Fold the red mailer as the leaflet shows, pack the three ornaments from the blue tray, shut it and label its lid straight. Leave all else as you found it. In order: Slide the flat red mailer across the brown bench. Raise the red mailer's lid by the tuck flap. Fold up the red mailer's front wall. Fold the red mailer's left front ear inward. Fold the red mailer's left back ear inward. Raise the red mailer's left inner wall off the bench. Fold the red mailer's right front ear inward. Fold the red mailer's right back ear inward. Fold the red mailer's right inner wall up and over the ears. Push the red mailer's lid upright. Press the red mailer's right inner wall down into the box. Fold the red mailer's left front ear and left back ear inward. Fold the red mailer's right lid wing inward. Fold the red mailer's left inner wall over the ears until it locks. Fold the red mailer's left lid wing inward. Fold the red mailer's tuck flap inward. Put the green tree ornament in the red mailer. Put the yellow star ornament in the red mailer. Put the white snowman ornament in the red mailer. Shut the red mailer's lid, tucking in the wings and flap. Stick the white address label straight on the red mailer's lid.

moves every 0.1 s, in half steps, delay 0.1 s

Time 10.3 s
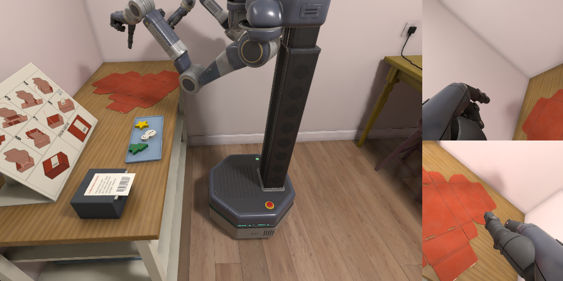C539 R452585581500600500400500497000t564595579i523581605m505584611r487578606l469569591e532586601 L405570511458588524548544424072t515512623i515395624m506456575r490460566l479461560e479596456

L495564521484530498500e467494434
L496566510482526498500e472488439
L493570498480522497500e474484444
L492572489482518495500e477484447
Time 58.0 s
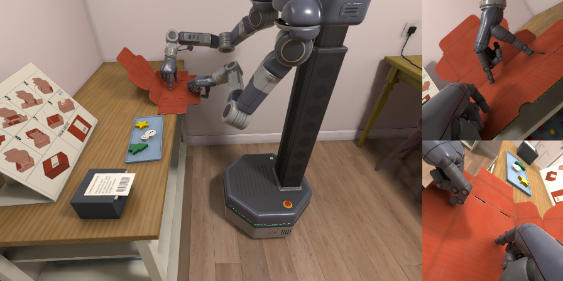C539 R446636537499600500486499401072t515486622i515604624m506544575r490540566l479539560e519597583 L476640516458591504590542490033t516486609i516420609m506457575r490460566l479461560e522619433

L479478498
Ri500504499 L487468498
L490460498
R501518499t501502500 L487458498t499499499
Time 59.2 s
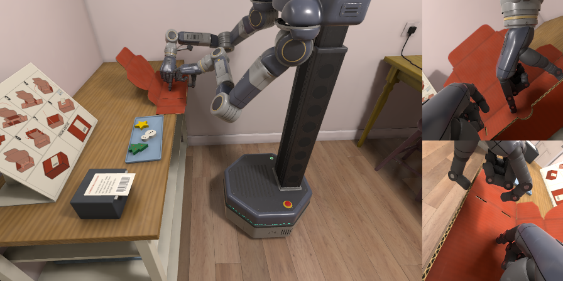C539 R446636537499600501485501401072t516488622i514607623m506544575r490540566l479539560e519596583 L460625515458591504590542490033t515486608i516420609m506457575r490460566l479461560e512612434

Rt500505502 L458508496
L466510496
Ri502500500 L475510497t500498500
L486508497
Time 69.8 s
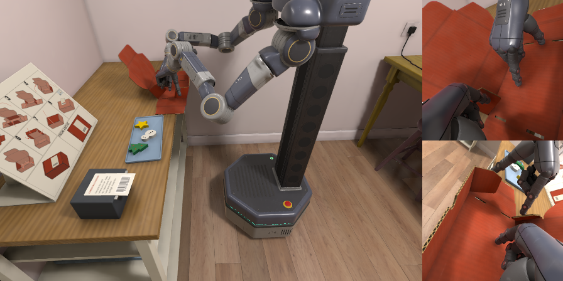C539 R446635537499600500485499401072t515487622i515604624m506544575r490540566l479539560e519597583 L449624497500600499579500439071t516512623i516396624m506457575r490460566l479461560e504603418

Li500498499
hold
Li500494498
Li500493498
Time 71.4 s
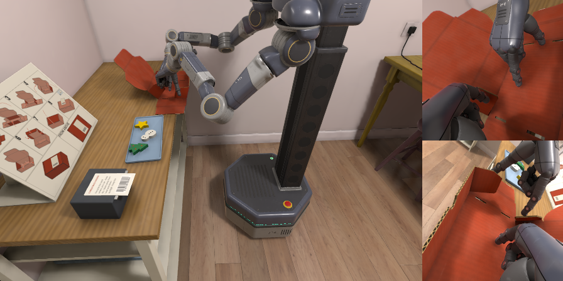C539 R446635537499600500485499401072t515487622i515604624m506544575r490540566l479539560e519597583 L449625497500600500579500439071t516512623i515395623m506457575r490460566l479461560e504604418

Li500505502
Li500506502
hold
Ri502487503
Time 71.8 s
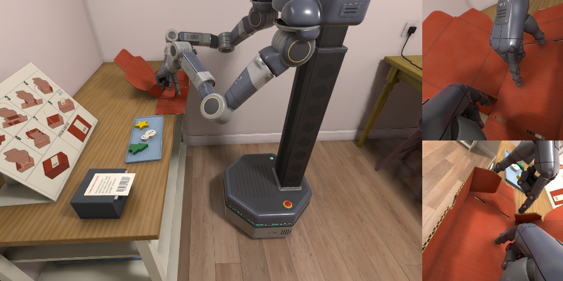C539 R446635537499600499485499401072t515487622i516604624m506544575r490540566l479539560e519597583 L449625497500600500579500439068t516512623i515402626m506457575r490460566l479461560e504604418

Li501501500
Li501500500
hold
hold
Rt498505501
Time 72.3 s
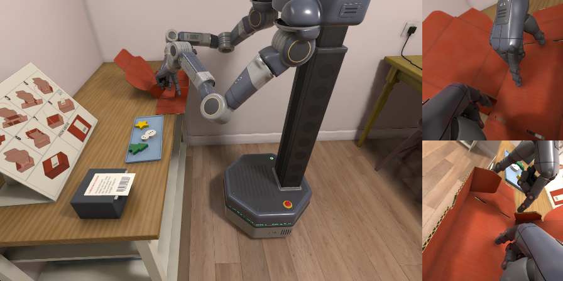C539 R446635537499600499485499401072t515487622i516604624m506544575r490540566l479539560e519597583 L449625497500600500579500439068t516512623i515403626m506457575r490460566l479461560e504604418

Li500499500
hold
Li500498499
hold
Li500497499
Ri501487503
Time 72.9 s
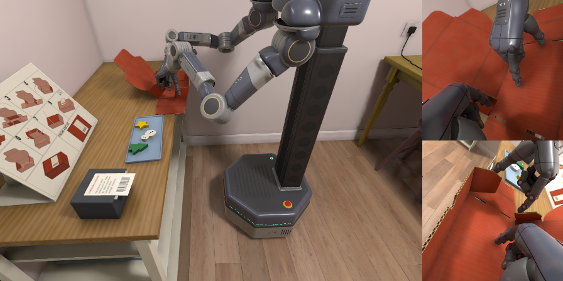C539 R446635537499600499485499401072t515487622i516604624m506544575r490540566l479539560e519597583 L449625497500600500579500439068t516512623i515402625m506457575r490460566l479461560e504604418

Li500499500
hold
Li501501500
hold
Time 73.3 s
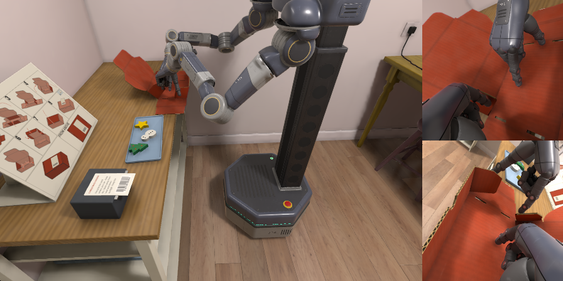C539 R446635536499600499485499401072t515487622i515604624m506544575r490540566l479539560e519597583 L449625497500600500579500439068t516512623i515402625m506457575r490460566l479461560e504604418

L500500500
Li500501500
hold
Li500502501
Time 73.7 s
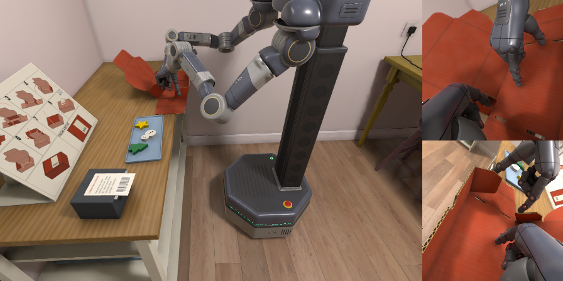C539 R446635536499600499485499401072t515487622i515604624m506544575r490540566l479539560e519597583 L449625497500600500579500439067t516512623i516403625m506457575r490460566l479461560e504604418

Li500502501
Ri502487503
hold
hold
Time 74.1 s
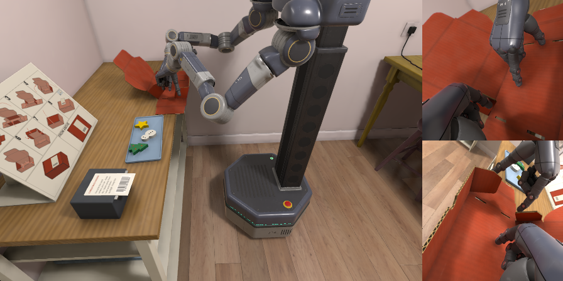C539 R446635536499600499485499401072t515487622i515604624m506544575r490540566l479539560e519597583 L449625497500600500579500439066t516512623i516405627m506457575r490460566l479461560e504604418

Li500499500
hold
Li500498499
Li500497499
L503490483
L508474456501500499500e506500469
L517470442507496496500e518508458
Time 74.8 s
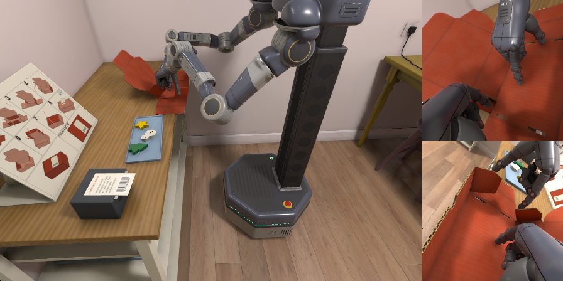C539 R446635537499600499485499401072t515487622i515604624m506544575r490540566l479539560e519597583 L450622493500600500579500439067t516512623i516403626m506457575r490460566l479461560e505604415

L527480441514492492500i500493499e533522457
L531492445521488488500i500492498
L535500450524486485500
Ri503487503 L538504453526484484500
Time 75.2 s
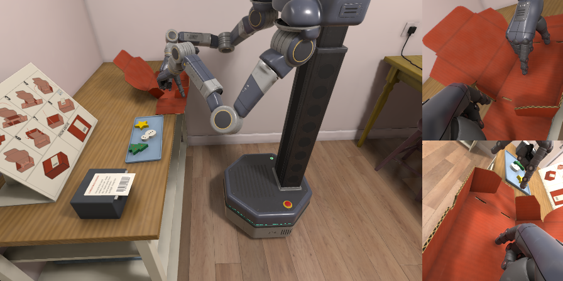C539 R446635536499600499485499401072t515487622i515604624m506544575r490540566l479539560e519597583 L457619481507598516584502446070t516512623i516398625m506457575r490460566l479461560e516611407

L539504454527484482500
L538504456527484482500
L536506454526484484500
L533512457526484484500
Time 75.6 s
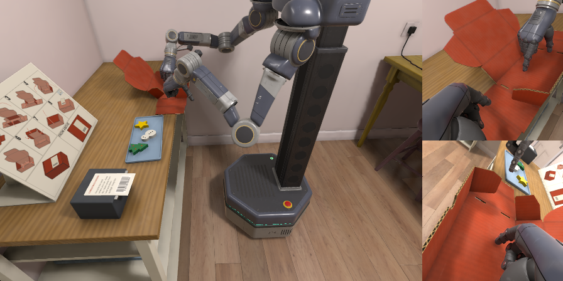C539 R446635536499600499485499401072t515487622i516604624m506544575r490540566l479539560e519597583 L466620472516591538591502458069t516512623i516399625m506457575r490460566l479461560e533621405

L529520461527486485500
L523526464530488488500
L521530466531490489500
L519532468531488489500
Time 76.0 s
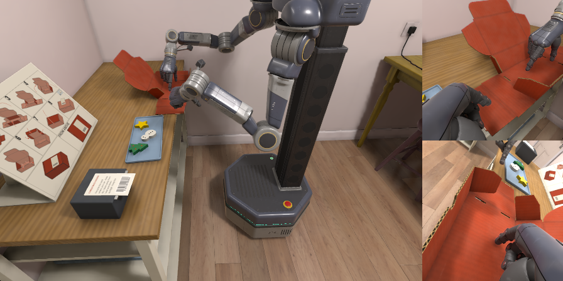C539 R446635536499600499485499401072t515487622i516604624m506544575r490540566l479539560e519597583 L472625464519578560595502468069t516512623i516399625m506457575r490460566l479461560e551628413

L519532468530488488500
Ri502488503 L519534471529490489500
L515538475527490491500
Rt499505501 L512546486519494493500
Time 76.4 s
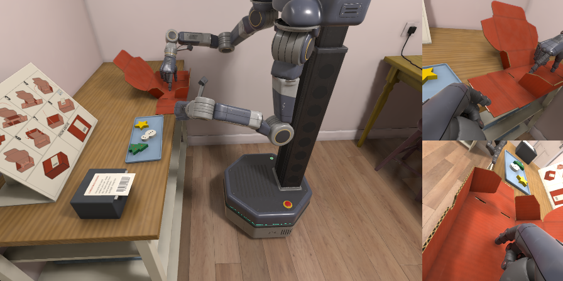C539 R446635537499600499485499401072t515487622i515604624m506544575r490540566l479539560e519597583 L476632458518561577597501477069t516512623i516399625m506457575r490460566l479461560e562630425

L508556500507498496500
L507552516
L508536531500500500500
L509518538
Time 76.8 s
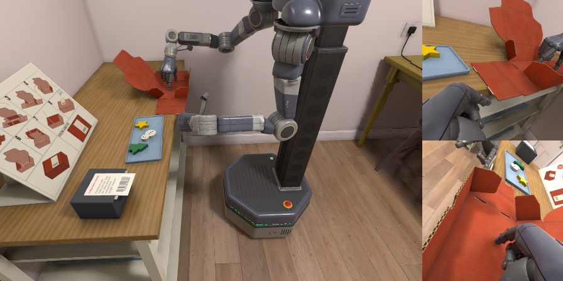C539 R446635537499600499485499401072t515487622i516604624m506544575r490540566l479539560e519597583 L478642461518557580597500478069t516512623i516399625m506457575r490460566l479461560e567630432

L508506534
L505502523
L503500509
Li500495498
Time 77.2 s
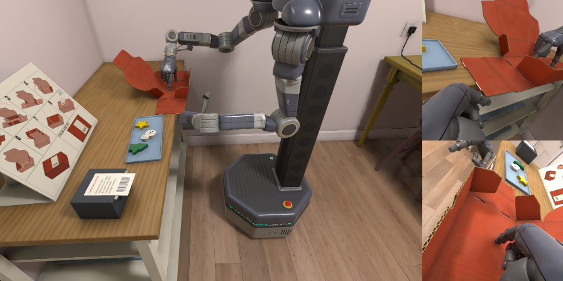C539 R446635537499600500485499401072t515487622i516604624m506544575r490540566l479539560e519597583 L479643466518557580597500478069t516512623i516399625m506457575r490460566l479461560e569629434

Li500494498
Li500493498
hold
Li500499500
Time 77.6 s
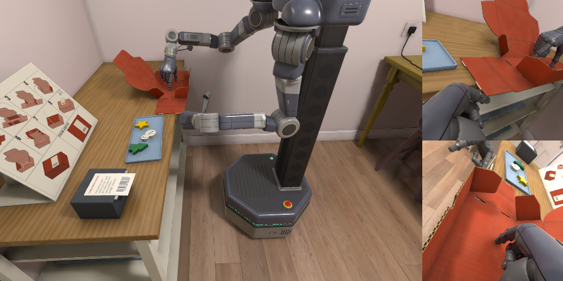C539 R446635537499600500485499401072t515487622i516604624m506544575r490540566l479539560e519597583 L479643466518557580597500478072t516512623i515393623m506457575r490460566l479461560e569629434

hold
Ri501487503
L501492501
L500470503
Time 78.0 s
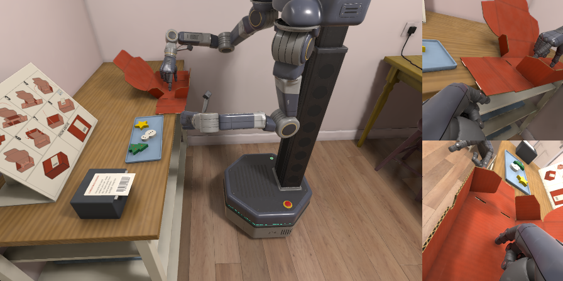C539 R446635537499600499485499401072t515487622i515604624m506544575r490540566l479539560e519597583 L479642466518557580597500478071t516512623i515395624m506457575r490460566l479461560e569629434

L500450506496500501500
L500436511489500508500
L501432518480502514500
L502432526474502516500i500498499
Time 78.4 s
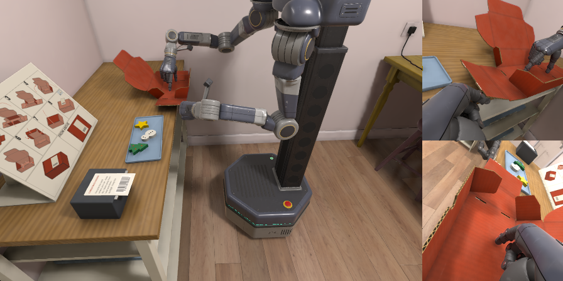C539 R446635537499600500485499401072t515487622i515604624m506544575r490540566l479539560e519597583 L479629469515565574597504477071t516512623i515396624m506457575r490460566l479461560e566630430

L501436533473502518500
L499442542471502519500i500497499
L502450551473502521500e440494444
L502456557473500521500e426488446
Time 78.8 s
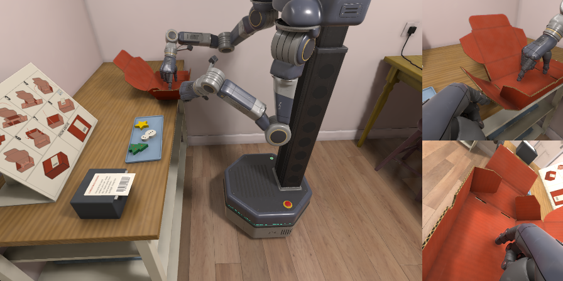C539 R446635537499600499485499401072t515487622i515604624m506544575r490540566l479539560e519597583 L479617477506582558596512474072t516512623i515395624m506457575r490460566l479461560e556629419

Ri502487503 L499464562473498521500i501497499
Rt499505501 L501472571474498519500
L501482574474498519500
L500492575477498519500
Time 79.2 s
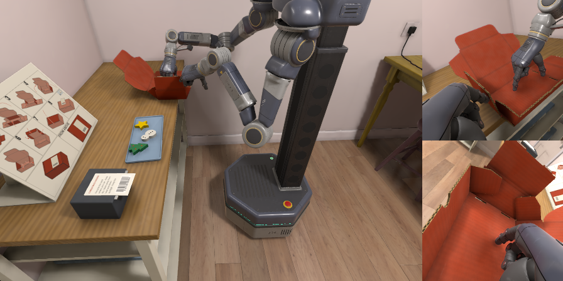C539 R446635537499600499485499401072t515487622i515604624m506544575r490540566l479539560e519597583 L478611491492592539594520472072t516512623i515393623m506457575r490460566l479461560e534624413

L499498571481498518500
L500502555487498512500i502499500
L501504538491500508500i502500500
L500502520
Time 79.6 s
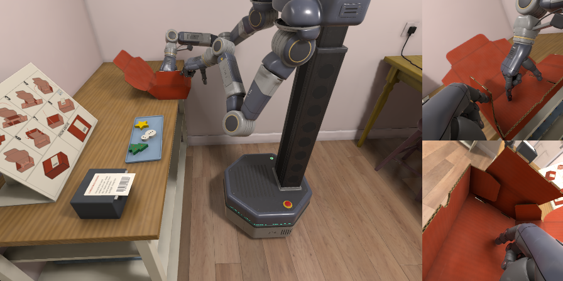C539 R446635537499600499485499401072t515487622i515604624m506544575r490540566l479539560e519597583 L477611503482594528592526471073t515512623i515393623m506457575r490460566l479461560e522619420

L501502507500500500500
hold
Li502501501
L500500500
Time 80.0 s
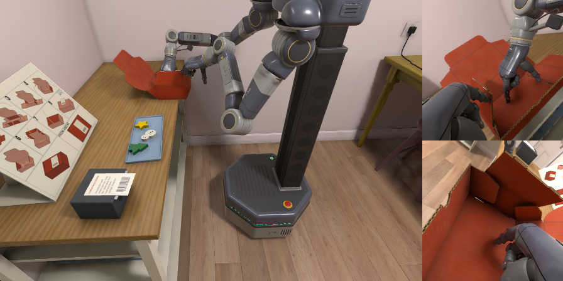C539 R446635537499600499485499401072t515487622i515604624m506544575r490540566l479539560e519597583 L477612504482594528592526471073t515512623i515393623m506457575r490460566l479461560e522619420

hold
Li501502501
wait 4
Li501502501
hold
hold
L498492472499506490500e496494479
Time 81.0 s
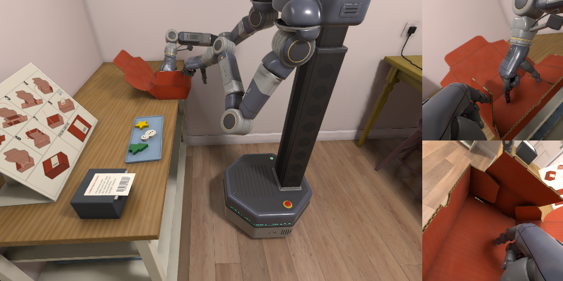C539 R446635537499600499485499401072t515487622i515604624m506544575r490540566l479539560e519597583 L477611503482594528592526471072t515512623i516394624m506457575r490460566l479461560e522619420

L497482442498514483500e497492462
R504514502 L494474428496518482500i500501500e490488460
R504506502 L494470428490518481500e475478463
R504480502 L492462433483522486500e454458469
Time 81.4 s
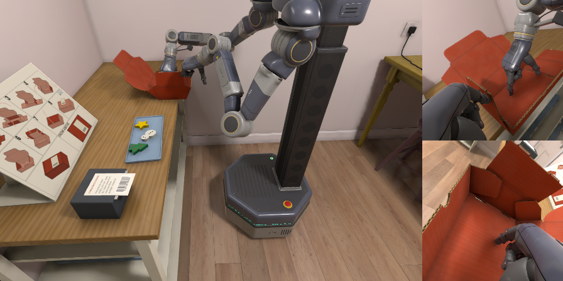C539 R446635537499600500485499401071t515487622i515604624m506544575r490540566l479539560e519597583 L477607491496596527591515461070t515512623i516398625m506457575r490460566l479461560e519616412

R507450504501500499500 L490458446479524490500i500496499e441446476
R514432512500506500500t500499500i500502500 L478462474480528494500e439442489
R526432522500512500500t501497500i499512498 L466472505482530498500
R543442539500522500500t501497500i498512497 L455484534487532504500i500497499
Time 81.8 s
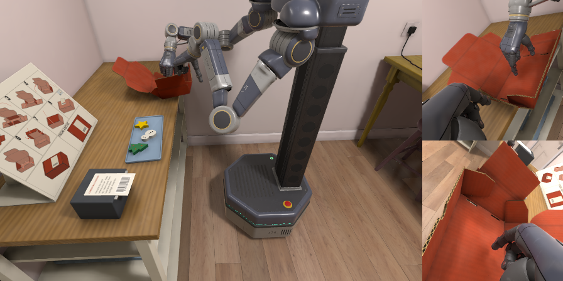C539 R448625539500600500482500402064t514491623i517595626m506544575r490540566l479539560e521593587 L473599482506599512582502443071t515512623i516397625m506457575r490460566l479461560e506604409

R558454558500532500500t501498500i499508498e571504534 L445494555491534508500
R567460564500536500500e581506533 L441496562491534508500i499498499
R567462561500536500500 L442498564494534508500i499498499
R558468552500532500500 L446508565496534507500i500499500
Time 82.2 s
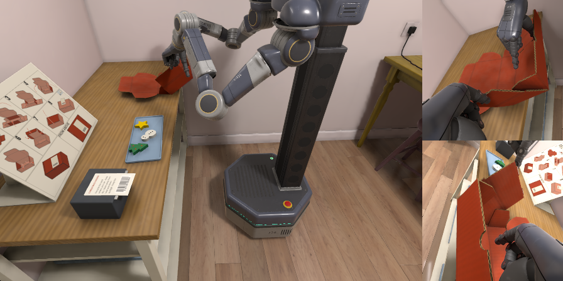C539 R460614552499600500459500409072t515488623i515605624m506544575r490540566l479539560e538595594 L460598493504600503564500423071t515512623i515396624m506457575r490460566l479461560e497594417

R549476539499526499500 L452522565496534507500
R535488522500516497500 L462540570500532506500
R524498508501510499500 L472558572501530504500
R520504500500508500500 L479572562501528501500
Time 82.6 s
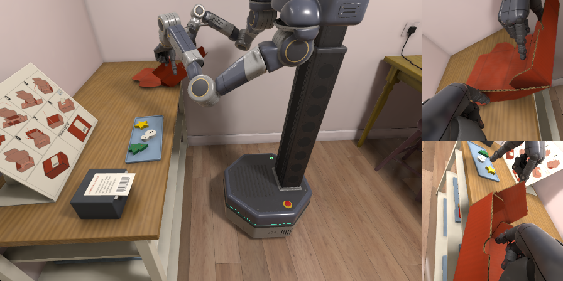C539 R470610559500600500444500417072t515488623i515606624m506544575r490540566l479539560e548597595 L450604509500600500543500409072t515512623i515395624m506457575r490460566l479461560e494589428

R520504498500506500500 L485578548501524501500
R520504498500506500500 L494586528501518501500
R518504499500506500500 L500590511501512501500e515526507
R518504499500506500500 L501578501501506501500
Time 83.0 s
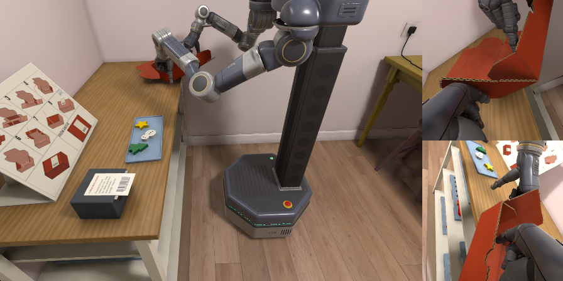C539 R474612559500600500439499421072t515488623i515606624m506544575r490540566l479539560e552600593 L447622518500600500527500404072t515512623i515394624m506457575r490460566l479461560e496593433

R518504499501508499500 L503560497500502500500
R518504499500508500500e520506498 L504542499500502500500
R520504500500506500500 L503530500
R521504499500506500500 L503522500
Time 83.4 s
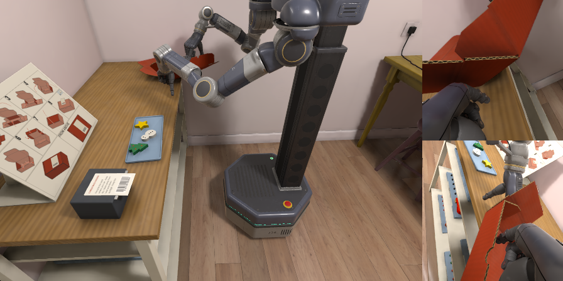C539 R477613560500600500435500424072t515488623i515606624m506544575r490540566l479539560e557602592 L447634518500600500524500403072t515512623i515394624m506457575r490460566l479461560e498597434

R520504498500508500500 L503518497
R518504499500508500500 L502514493
R518506499500506500500 L502512487
R516506499500506500500 L502514473
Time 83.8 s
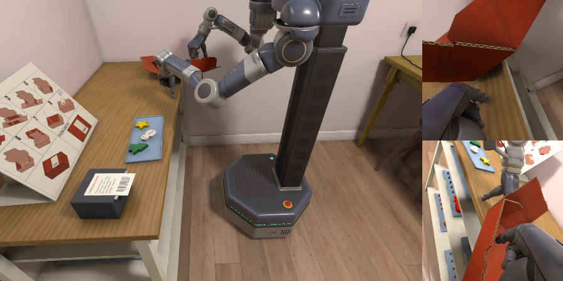C539 R482614560500600500431499428072t515488623i515606624m506544575r490540566l479539560e562605590 L447636518500600500524500403072t515512623i515394623m506457575r490460566l479461560e499598433

R513504499501506499500 L502514459
R510500499 L501514446t499503499
L503514442t499504499i500502501
L503514442t498505498
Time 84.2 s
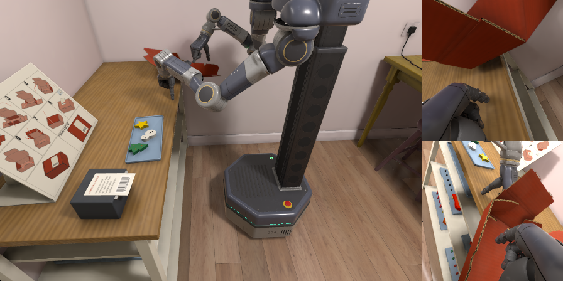C539 R484615560500600500428500430072t515488623i515606624m506544575r490540566l479539560e563606588 L447636511500600500524500403069t516509624i515393623m506457575r490460566l479461560e501601427

R501500499 L503514445t498506498
L502514453i499503501
L504514463t499506498e512510475
L502514476t499506498
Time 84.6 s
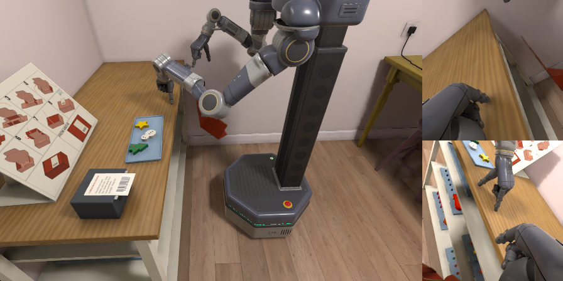C539 R484615560500600500429500430072t515488623i515606624m506544575r490540566l479539560e563606588 L447636502500600500524500403071t515511624i515393623m506457575r490460566l479461560e503603422

Li500503501
hold
Li500504501
hold
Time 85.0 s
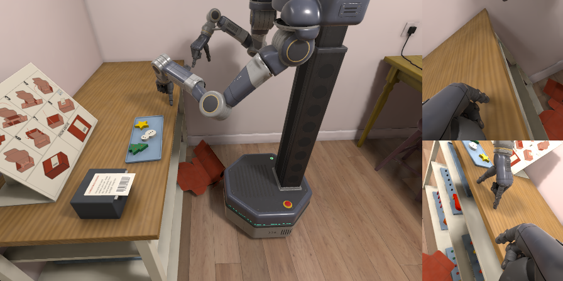C539 R484615560500600500428500430072t515488623i515606624m506544575r490540566l479539560e563606588 L447636501500600500524500403073t515512623i515393623m506457575r490460566l479461560e503603421

Lt500505498
R502498496 Li501504502
hold
R502498496 Lt500503499i501505502
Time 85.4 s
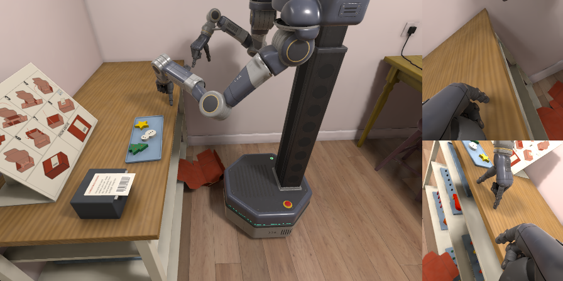C539 R484615560500600500428500430072t515488623i515606624m506544575r490540566l479539560e563606588 L447637501500600500524500403075t515514622i515393623m506457575r490460566l479461560e503603421

R500498497
L503512492t500501500i500506502
hold
hold
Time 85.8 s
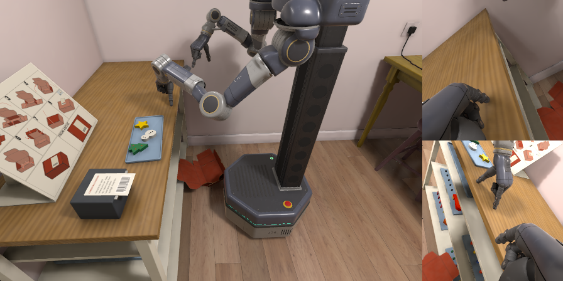C539 R484615560500600500429500430072t515488623i515606624m506544575r490540566l479539560e563606588 L447636501500600500524500403075t515515622i515393623m506457575r490460566l479461560e503603421

Lt500499500
Li500507502
hold
Lt501498501
Li501507502
Lt501497501
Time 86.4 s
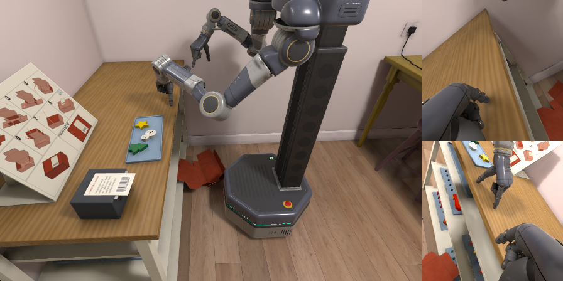C539 R484615560500600500429500430072t515488623i515606624m506544575r490540566l479539560e563606588 L447636501500600500524500403074t515514622i515394623m506457575r490460566l479461560e503603421

Li501507502
Li501508502
Lt500497501i500510503
Lt500496501i500511503
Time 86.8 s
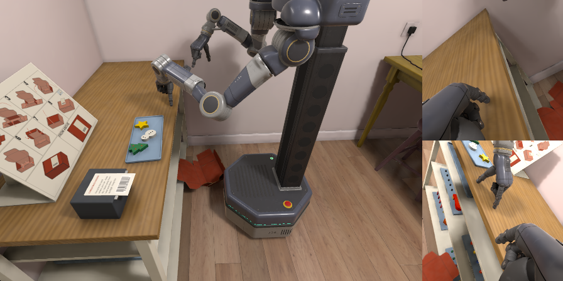C539 R484615560500600500429500430072t515488623i515606624m506544575r490540566l479539560e563606588 L447636501499600501524501403073t515514622i515395624m506457575r490460566l479461560e503603421

Li500512503
Li501513503
Lt501495501i501513503
Lt501494501
Lt501494501
Lt501495501
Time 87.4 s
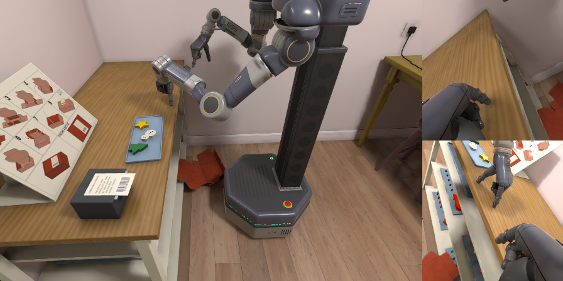C539 R484615560500600500429500430072t515488623i515606624m506544575r490540566l479539560e563606588 L447636500499600501524501403070t515512622i515398624m506457575r490460566l479461560e503603421

hold
Lt500496501
hold
hold
hold
hold
hold
hold
hold
Li500510502
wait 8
Lt500496500
hold
